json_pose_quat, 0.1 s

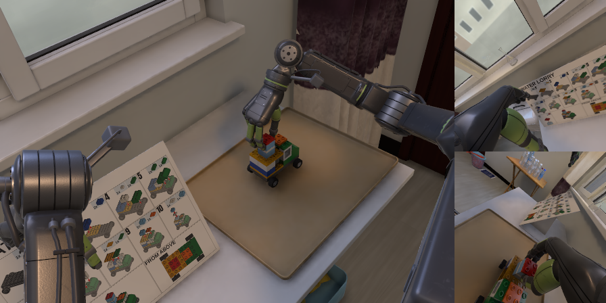R 506 -291 148, -1 0 -100, 24 97 0, 25, tips 15 26 124, 23 67 125, 5 67 125, -10 42 56, -22 42 51. L 533 249 365, 0 0 -100, -100 0 0, 96, tips 15 12 123, 21 -106 124, 4 -106 125, -13 -107 122, -28 -104 102. Base. Camera 116 385 835, 45 -59 -67, -84 -53 -9
{"right": {"position": [0.506, -0.291, 0.148], "rotation": [0.005, -0.123, -0.992, -0.001], "gripper": 0.025, "thumb": [0.015, 0.026, 0.124], "index": [0.023, 0.067, 0.125], "middle": [0.005, 0.067, 0.125], "ring": [-0.010, 0.042, 0.056], "little": [-0.022, 0.042, 0.051]}, "left": {"position": [0.533, 0.249, 0.365], "rotation": [0.001, 0.707, -0.707, -0.001], "gripper": 0.096, "thumb": [0.015, 0.012, 0.123], "index": [0.021, -0.106, 0.124], "middle": [0.004, -0.106, 0.125], "ring": [-0.013, -0.107, 0.122], "little": [-0.028, -0.104, 0.102]}, "base": [0.000, 0.000, 0.000]}

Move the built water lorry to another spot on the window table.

{"right": {"position": [0.506, -0.291, 0.149], "rotation": [0.006, -0.123, -0.992, 0.000], "gripper": 0.010, "thumb": [0.019, 0.061, 0.110], "index": [0.021, 0.047, 0.119], "middle": [0.005, 0.049, 0.118], "ring": [-0.011, 0.042, 0.056]}}
